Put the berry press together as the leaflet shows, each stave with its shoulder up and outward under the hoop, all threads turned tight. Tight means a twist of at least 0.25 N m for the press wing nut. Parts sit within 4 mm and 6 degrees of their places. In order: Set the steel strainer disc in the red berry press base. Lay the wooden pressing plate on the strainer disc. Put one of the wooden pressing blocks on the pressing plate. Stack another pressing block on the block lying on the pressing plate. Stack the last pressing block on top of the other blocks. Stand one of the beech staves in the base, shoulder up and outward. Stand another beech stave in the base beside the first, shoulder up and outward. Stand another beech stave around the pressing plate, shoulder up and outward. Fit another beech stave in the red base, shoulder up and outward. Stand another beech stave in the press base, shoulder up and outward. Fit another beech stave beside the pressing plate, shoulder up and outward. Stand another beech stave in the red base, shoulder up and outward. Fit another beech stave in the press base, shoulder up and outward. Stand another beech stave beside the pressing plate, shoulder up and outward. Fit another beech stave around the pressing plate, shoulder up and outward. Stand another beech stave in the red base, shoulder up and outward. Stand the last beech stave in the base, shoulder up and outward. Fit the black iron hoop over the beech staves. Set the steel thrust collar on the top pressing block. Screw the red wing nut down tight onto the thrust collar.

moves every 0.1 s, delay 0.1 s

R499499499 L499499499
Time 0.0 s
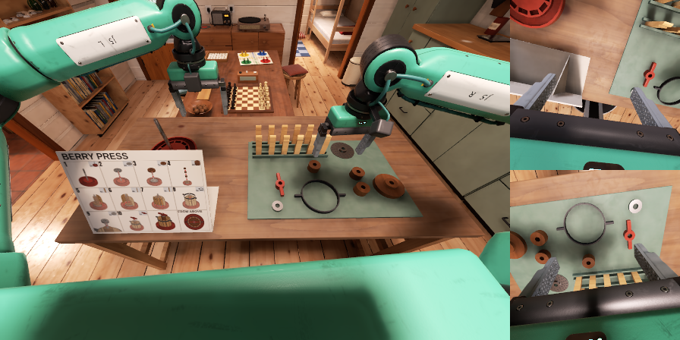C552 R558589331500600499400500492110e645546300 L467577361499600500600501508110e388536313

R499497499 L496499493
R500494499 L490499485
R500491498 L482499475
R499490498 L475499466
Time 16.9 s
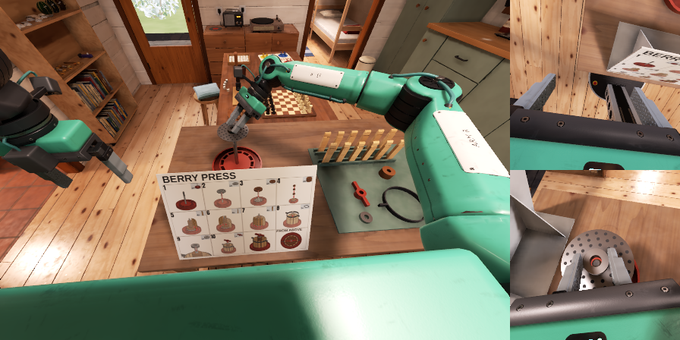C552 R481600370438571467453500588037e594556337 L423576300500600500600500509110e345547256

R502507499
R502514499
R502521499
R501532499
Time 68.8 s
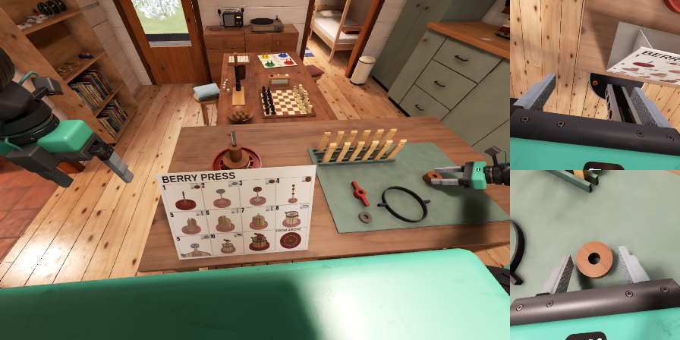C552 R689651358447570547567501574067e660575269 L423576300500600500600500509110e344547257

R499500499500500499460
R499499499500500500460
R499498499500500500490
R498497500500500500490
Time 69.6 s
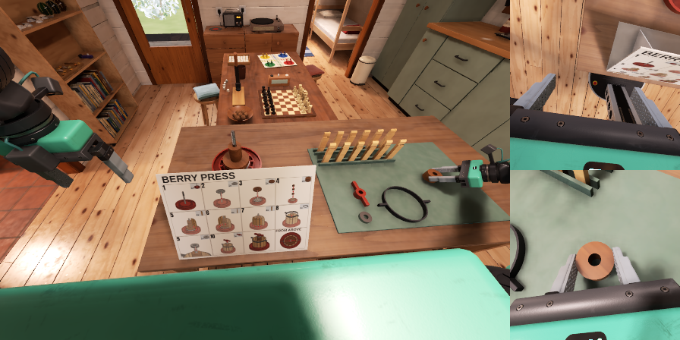C552 R685648360447571547567501574050e661571265 L423576300500600500600500509110e344547257

R456465514500494500500
R449465514500492500500
R444467512500490500500
R441470510500489501500
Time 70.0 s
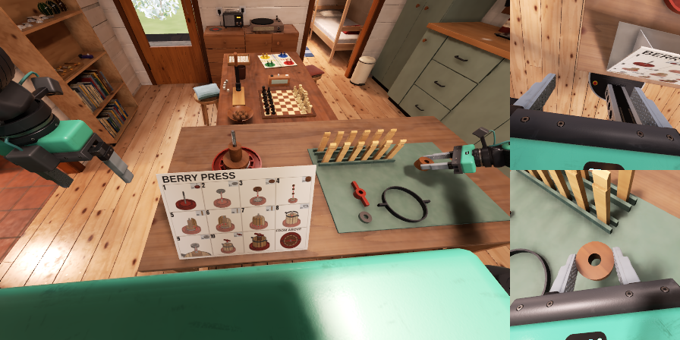C552 R666634367444571542560500580050e663565260 L423576300500600500600500509110e344547257

R439472508500489501500
R438475507500489501500e500497505
R438477505500489500500e499497508
R437479503500489500500
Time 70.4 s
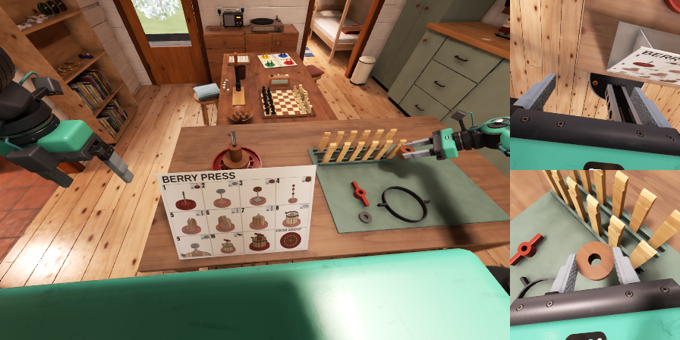C552 R644624370438571534548501588050e663564261 L423576300500600500600500509110e344547257

R436481501500489501500
R436483500500489501500
R436484499500490501500
R436484498501490500500
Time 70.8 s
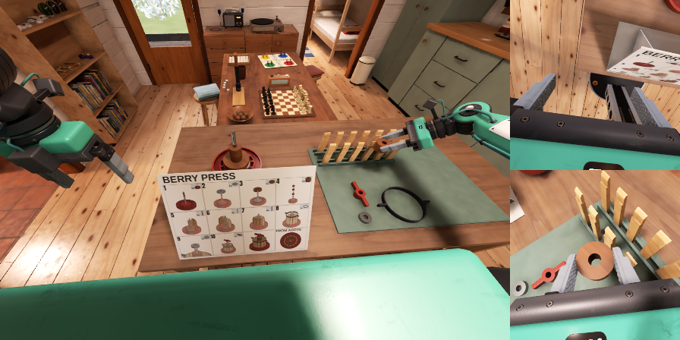C552 R614616371433571522532501595050e662565266 L423577300500600500600500509110e344547257

R435485496501490500500e494502522
R435486495500491500500
R435487494500491501500
R435488493500491501500
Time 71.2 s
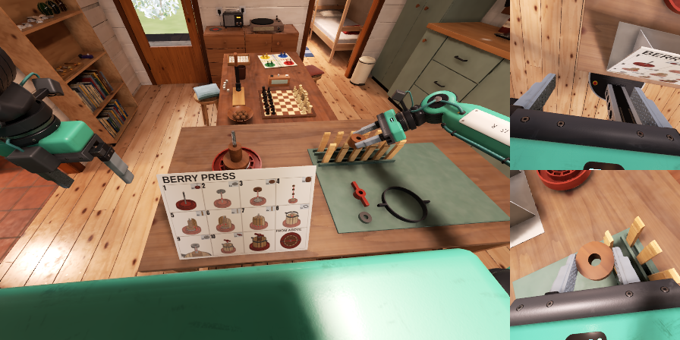C552 R586610369430571513518500598050e659567276 L423577300500600500600500509110e345547257

R435488492500492500500
R435488492500492500500
R435489492500492500500e482502536
R436489492500492500500e478500539
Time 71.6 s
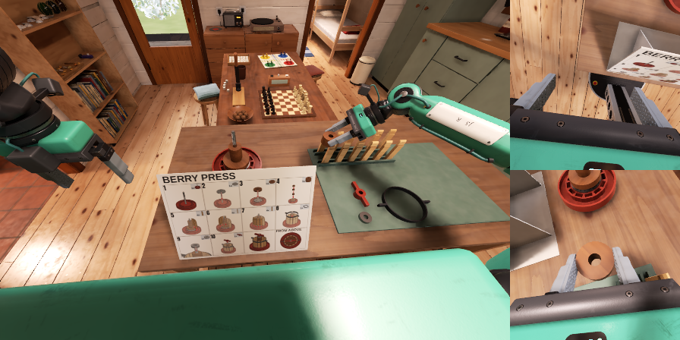C552 R559606366429570504506500600050e653569289 L423577300500600500600500509110e345547257

R435489492500492500500e474502541
R435489494500493501500e470503542
R435488495500493501500e465500544
R437487497500493500500
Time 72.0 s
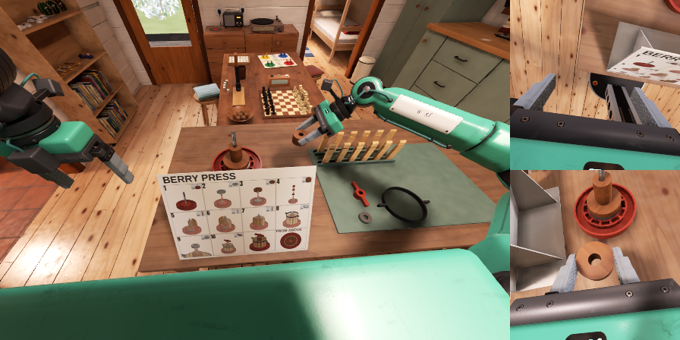C552 R532602363429570496495501600050e641569307 L423577300500600500600500509110e345547257

R441487499501495500500
R447488502501496500500
R456489504
R465490505500499501500
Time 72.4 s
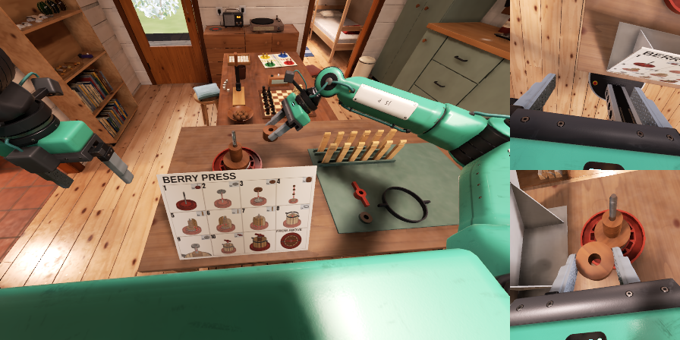C552 R508597363430571490487501599050e625567321 L423577300500600500600500509110e345547257

R474492505
R482493505
R491495502e491495506
R498498500
